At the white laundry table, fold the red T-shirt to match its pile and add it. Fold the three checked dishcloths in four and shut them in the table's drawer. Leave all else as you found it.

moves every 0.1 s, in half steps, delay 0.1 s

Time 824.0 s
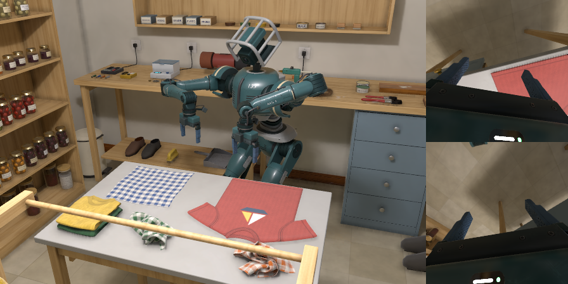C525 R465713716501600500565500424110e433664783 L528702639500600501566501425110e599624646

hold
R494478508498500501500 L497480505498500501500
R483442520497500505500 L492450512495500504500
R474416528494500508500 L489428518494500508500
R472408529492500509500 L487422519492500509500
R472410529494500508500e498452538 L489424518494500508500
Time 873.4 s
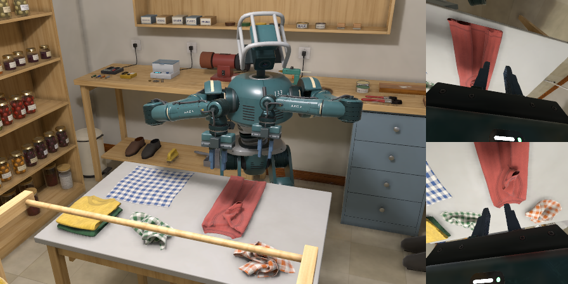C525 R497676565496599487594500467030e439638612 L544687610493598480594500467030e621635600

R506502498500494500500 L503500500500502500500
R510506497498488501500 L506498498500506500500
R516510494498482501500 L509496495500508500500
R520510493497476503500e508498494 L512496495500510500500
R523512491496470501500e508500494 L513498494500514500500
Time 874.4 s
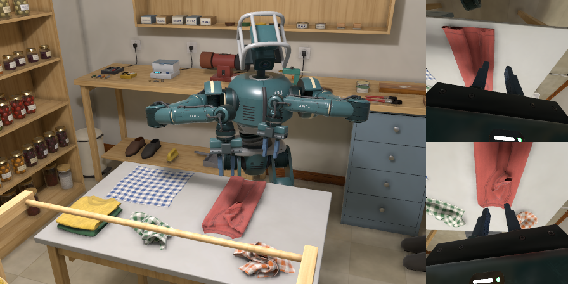C525 R506682561501598481600500506030e442641609 L550686607489598482586500449033e631636603

R522518492493468501500 L518498490500522500500
R520518493493468498500 L518498487502522499500
R519520492493468498500 L520498486502522499500
R519522492493468498500 L521498488500522500503
R519522492493468498500 L519498489500524500500
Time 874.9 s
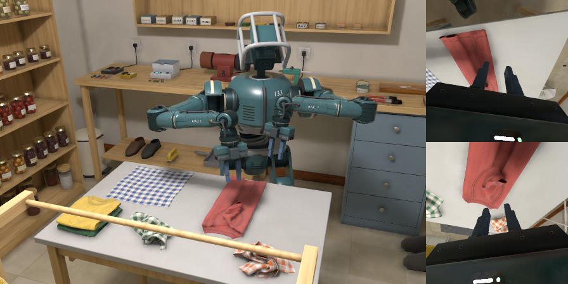C525 R511687559509597476594500535030e442644608 L555685603486598485573500432033e639639606

R518522493495468497500 L519498489500524500500
R515522493493470495500 L520500486500524500500e526500515
R515524493493470495500 L521500488500526500500e526504515
R516524494493468495500 L522500486500528500500e523508515
R516526494493466495500 L521500485500528500503
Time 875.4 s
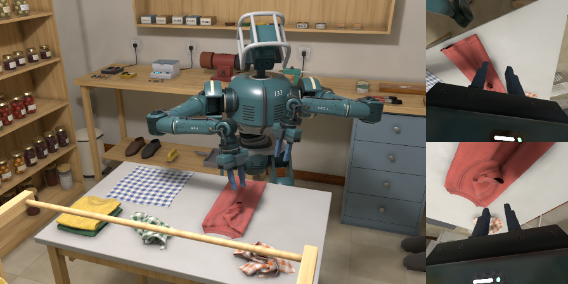C525 R516693557519595475579500561030e441649609 L560685600483598489556500417036e646640609

R515528493492464494500 L523500483498530501500
R515528493492462494500 L525500484498532501500
R515528493494464492500e494512505 L525500484498534501500
R513530494494466492500e500516503 L524500482498534501500
R510532494494468492500e498522504 L523500481500534503500
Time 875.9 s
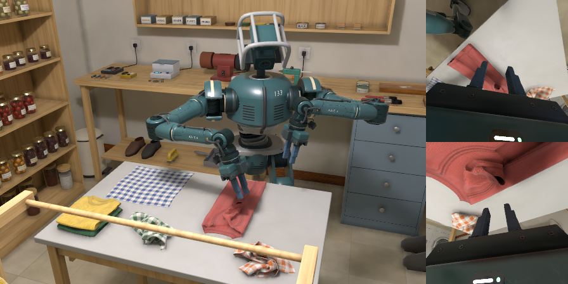C525 R520701555535591479552500585030e440654610 L567685595478597494526500404039e652643614

R509534495495472491500 L524500479500534503500
R506534498496478493500 L523502481500534500500
R502530499496484493500 L520500480498534501500
R496530501498490494500 L519500482500530503500
R491528502498494494500 L516500481501526502500
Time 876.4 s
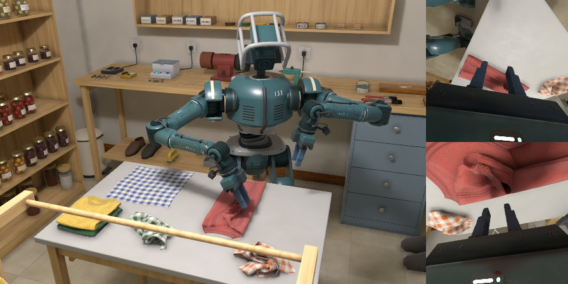C525 R522709555544588483536500593030e440659612 L573685590475597500499500400039e656646617

R490524503499496496500 L513500484501522502500
R488518505500498497500 L507500489498516501500
R481510506499498498500 L505500493498508501500
R472506511
R468504512500500500500
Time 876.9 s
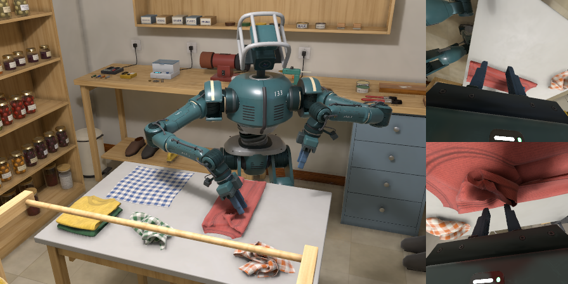C525 R518714556547587483533500594030e436661616 L575685587474597504484500401039e656647617

R465502511
R465502511
R464502513
R464502513
R465502511
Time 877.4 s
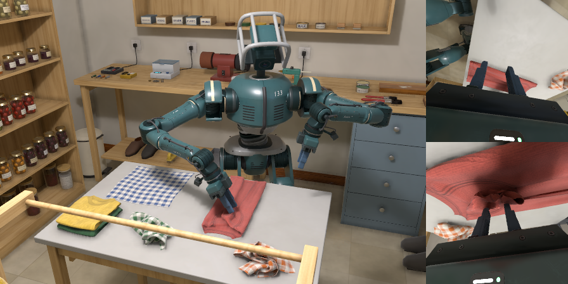C525 R507715560547587483533500594030e430661622 L575685587474597504484500401039e656647617

R465504511
R465502511e480488525
R465502511
R469500510
R472500511
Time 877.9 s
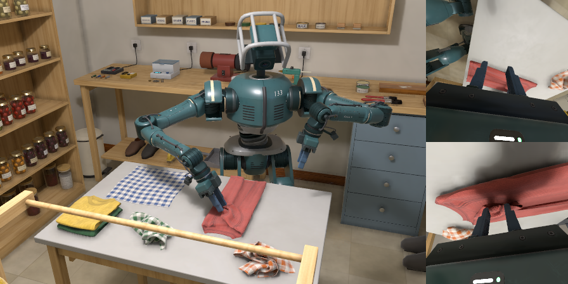C525 R499715562547586483533500594030e425659629 L575685587474597504484500401039e656647617

R472494508501500502510
R476474502502500509500
R482450497504500515500
R485436495506500516500
R484436493507500518500
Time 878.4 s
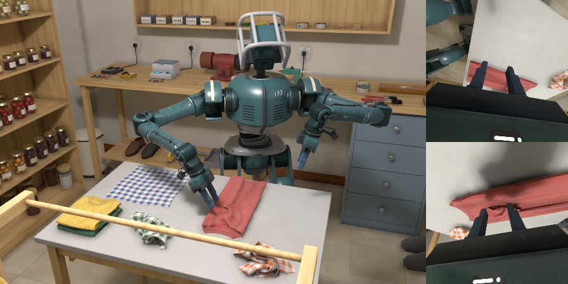C525 R493706563540591486533500594040e424655629 L575685587474597504484500401039e656647617

R481436493506500519500
R482440494507500518500
R490464498
R496488498501500504500
hold
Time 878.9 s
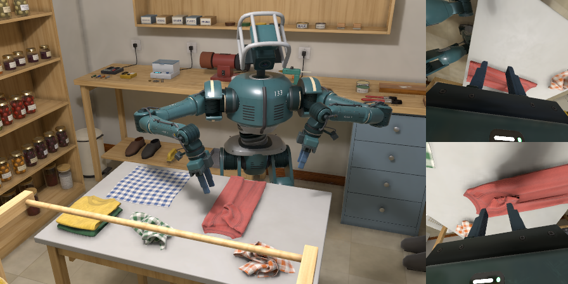C525 R489695562529595490533500594040e426651625 L575685587474597504484500401039e656647617

hold
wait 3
R501502502
hold
hold
hold
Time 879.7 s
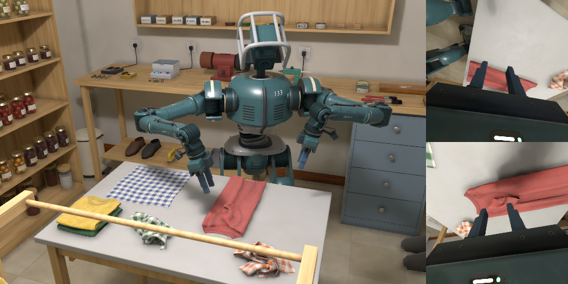C525 R489695562529595490533500594040e426651625 L575685587474597504484500401039e656647617

R507510499
R516522497501500502500
R527534498e511506485
R531540497501500502503e514508483
R537546497501500504500e520510475
R540552495
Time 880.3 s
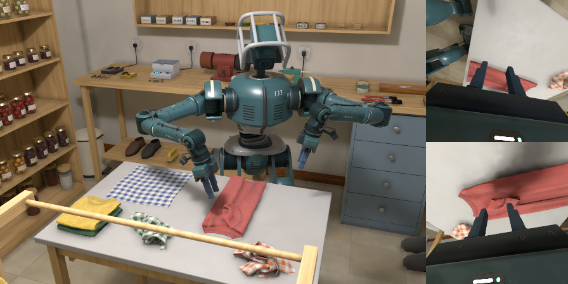C525 R495702561528596491533500594043e430653621 L575685587474597504484500401039e656647617

R539548496500500503500
R534542497500500503500
R527536498
R521528497501500502500
R512520498
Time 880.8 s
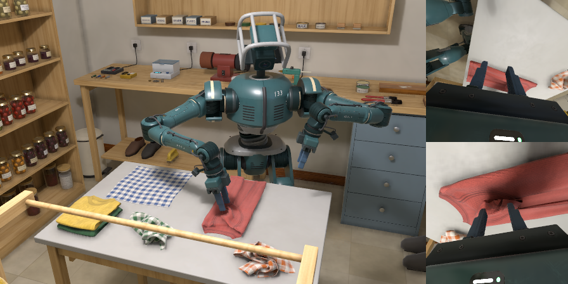C525 R504714561525596491533500594043e435657615 L575685587474597504484500401039e656647617

R504518499
R500518500
R498516501
hold
R500502500
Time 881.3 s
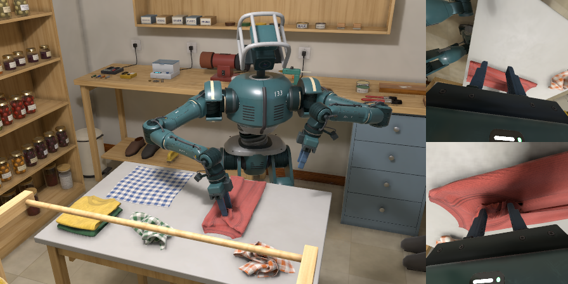C525 R505719561525597492533500594043e436659615 L575685587474597504484500401039e656647617

hold
R500500500500500500490
hold
hold
hold
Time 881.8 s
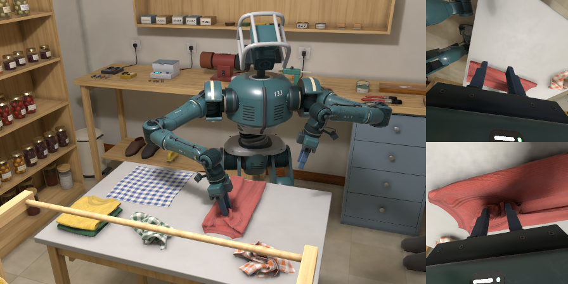C525 R505719561525597492533500594033e436659615 L575685587474597504484500401039e656647617

hold
hold
R500500500500500500490
hold
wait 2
R500500500500500500490
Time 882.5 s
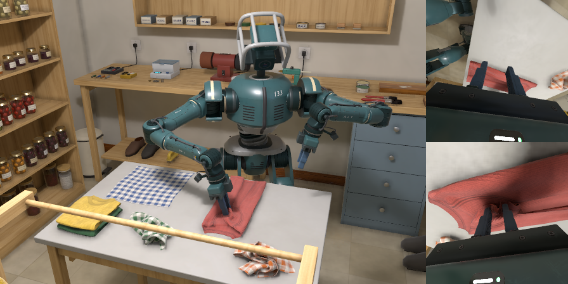C525 R505719561525597491533500594023e436659615 L575685587474597504484500401039e656647617

hold
hold
hold
R500500500500500500493
R500500500500500500493
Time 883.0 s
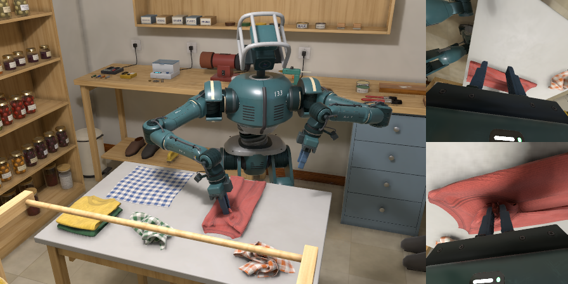C525 R505719561525597491533500594005e436659615 L575685587474597504484500401039e656647617

hold
hold
hold
R500500500500500500490
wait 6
R498498501
R496492501
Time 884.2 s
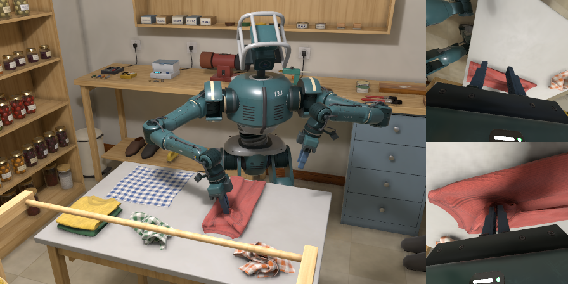C525 R505719561525597492533500594004e436659615 L575685587474597504484500401039e656647617

R487488503
R480488507
R475492508
R474498509
R475502508
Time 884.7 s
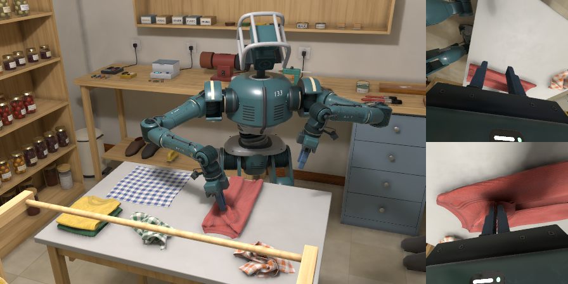C525 R500716562525597492533500594004e432658619 L575685587474597504484500401039e656647617

R480506507
R485506504
hold
R497500500
hold
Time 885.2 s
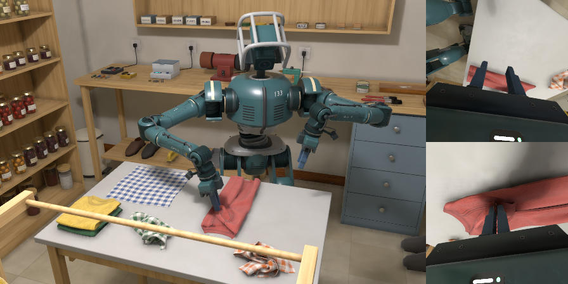C525 R496717563525597492533500594004e430658621 L575685587474597504484500401039e656647617

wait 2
R509502498
R519502494
R525502492
R526502491
R526502491
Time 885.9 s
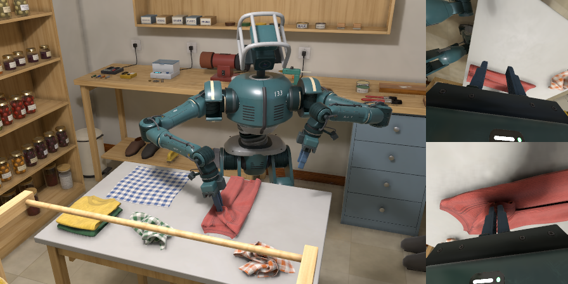C525 R500718562525597492533500594004e433659618 L575685587474597504484500401039e656647617

R528502492
R526502491
R522500492
R515500496
hold
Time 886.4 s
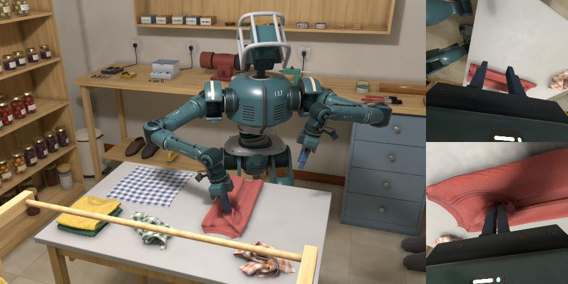C525 R507718560525597492533500594004e437659614 L575685587474597504484500401039e656647617

R500500500
Re500494500
hold
hold
hold
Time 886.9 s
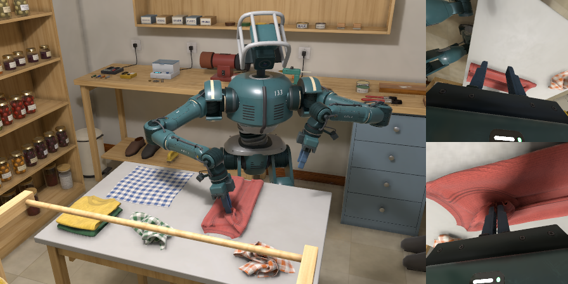C525 R507718560525597491533500594004e437659614 L575685587474597504484500401039e656647617

hold
R506500498
R515500496
R516500494
R513502494500500500511
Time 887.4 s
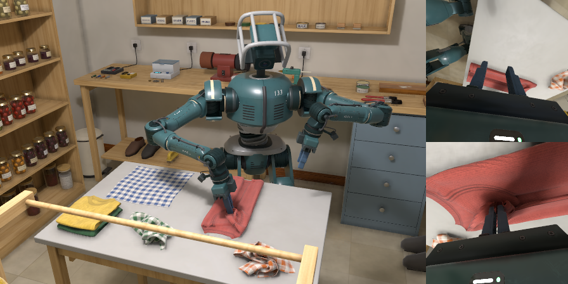C525 R509718559525597492533500594004e439659612 L575685587474597504484500401039e656647617

R507502496
hold
hold
R500500500500500500515
hold
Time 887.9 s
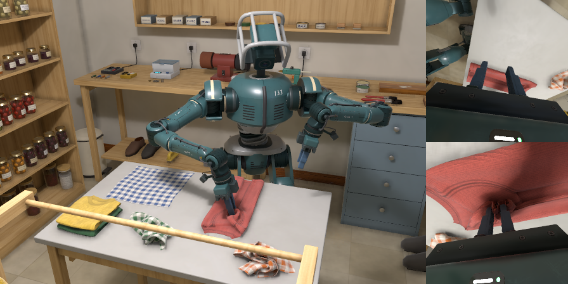C525 R510718559525597492533500594024e440659612 L575685587474597504484500401039e656647617

R498500501500500500512
hold
R497500503
R496498501
R493492501
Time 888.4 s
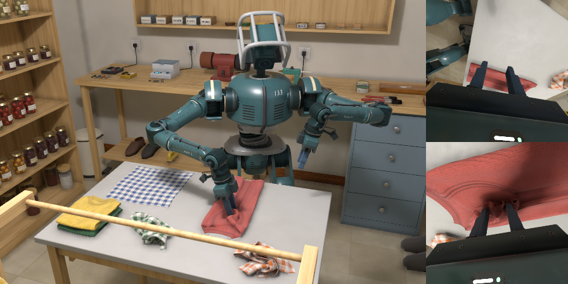C525 R509718559525597492533500594036e439659612 L575685587474597504484500401039e656647617

R485476504
R478458505
R473450505
R471450506
R461448507
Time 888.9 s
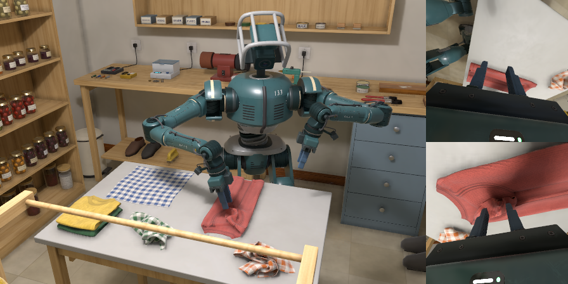C525 R504708560525597491533500594036e435655615 L575685587474597504484500401039e656647617

R451446507
R445448510
R445448510
R445448510e475474529
R450450509
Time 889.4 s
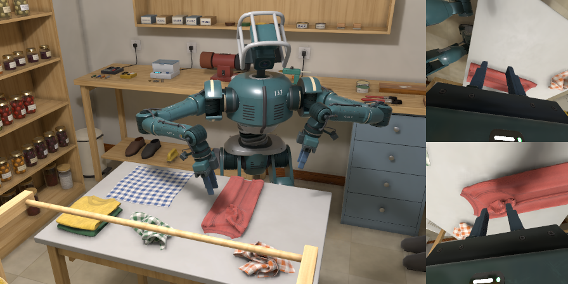C525 R488692563525596492533500594036e428649623 L575685587474597504484500401039e656647617

R467470504
R488490502
hold
hold
B500500499
B500501491
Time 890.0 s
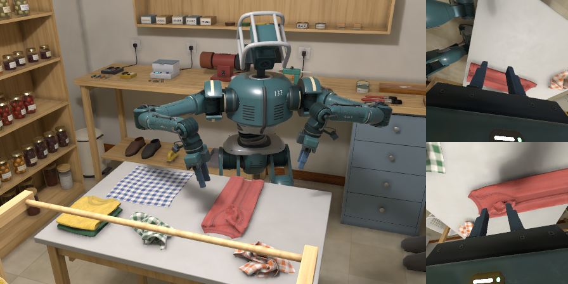C525 R486690563525597492533500594036e426648626 L575685587474597504484500401039e656647617

B501501476
B502502458
B504502444
B504503435
B504503432
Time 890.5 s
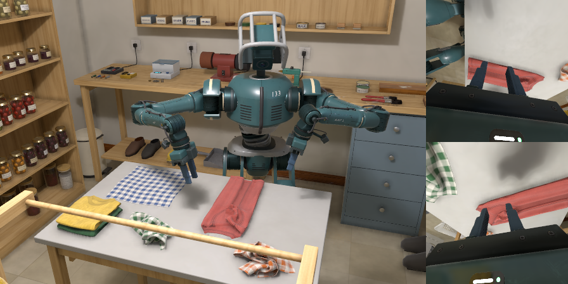C525 R468690573523597488548500588036e419648644 L560685583475597508469500405039e645647599

R500500500 B504503433
B504503439
B503503450
B502502466
B501501483
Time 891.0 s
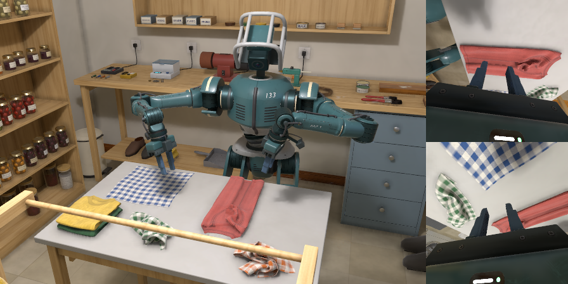C525 R449690590520596483565500576036e415648669 L541685580478597513450500413039e627647579

hold
hold
hold
hold
R513502491500496500500 L495504491500498500500
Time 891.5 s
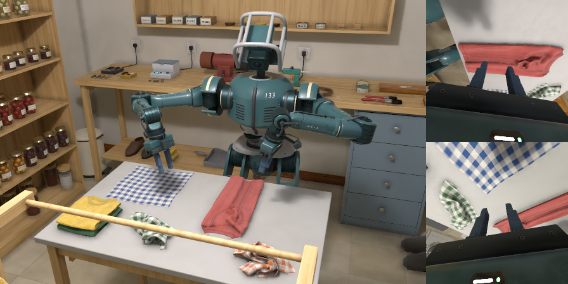C525 R448690590520597483565500576036e415648670 L540685580477597513449500414039e626647578

R530506483500492500503 L490510479499496498500
R548510473500490500500 L486516468499494498500
R557512468501488502500 L482518460499494498500
R567512461501484502500 L478520453499492498500
R573514456500482500500 L477522448499490498500
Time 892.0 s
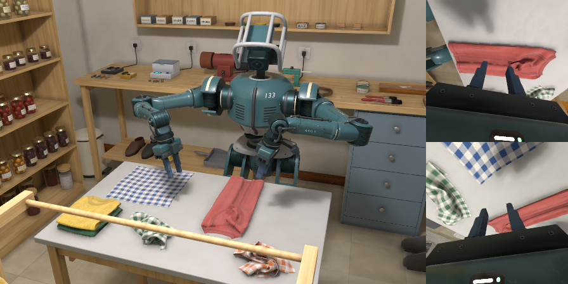C525 R460692583521597486557499582039e419649658 L536689571478597511454500411039e621648577

R575514455500482500500 L476524447499490498500
R575514455498482501500e540502429 L476524447499490498500
R576514456498482501500e542496432 L476522447497490497500
R576514456498482501500 L477522448497490497500
R570514459500482500500 L478520453499490498500
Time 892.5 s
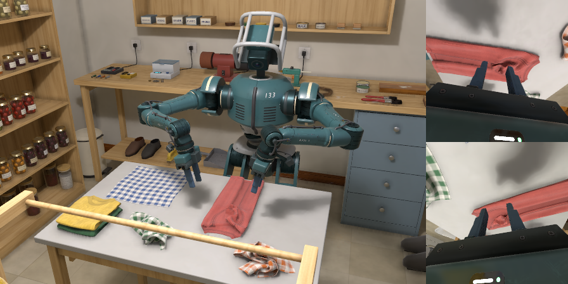C525 R482697570523597490540500591039e429650640 L529696556480598508463500407039e612651575

R561512464500484500500 L481518459499492498500
R549510471500488500500 L484516466499494498500
R537506479500492500500 L488512473499496498500e483496499
R519504489 L493506485
R507500496 L498500494500498500500
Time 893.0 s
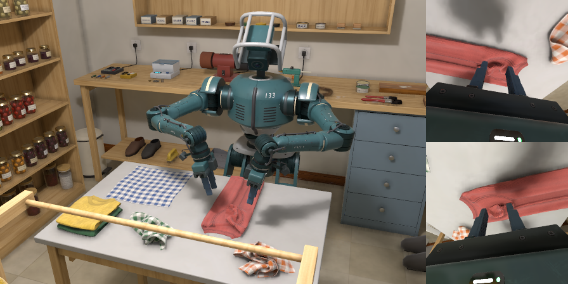C525 R492699564523597493533499594039e439651630 L525699549481598507467500406039e606651574

R500500500498500501500
hold
hold
R500498500
hold
R500498500
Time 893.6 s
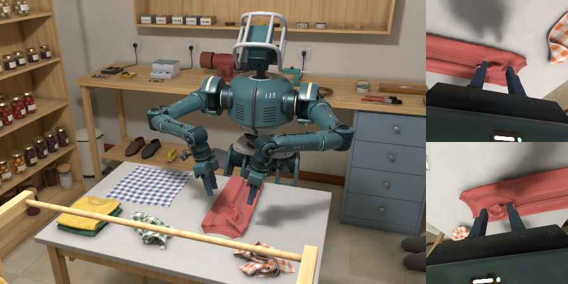C525 R492699564523597492533500594039e439651630 L525699549480598507468500405039e606651574

R499498498
hold
hold
hold
R510510497499500496500 L496514501500500503500
R521524490498500491500 L493528501501500507500
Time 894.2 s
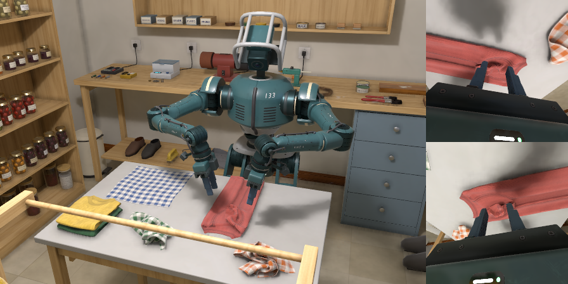C525 R492698564523597492533500594039e439652630 L525699549480598507468500405039e606651574

R531538484497500490500 L491542502503500510500
R537546482495500488497 L488550502506500513500
R538548480496500485500 L486556502504500515500
R538546480496500485500 L486554502504500515500
R533540483495500488500 L488546502505500512500
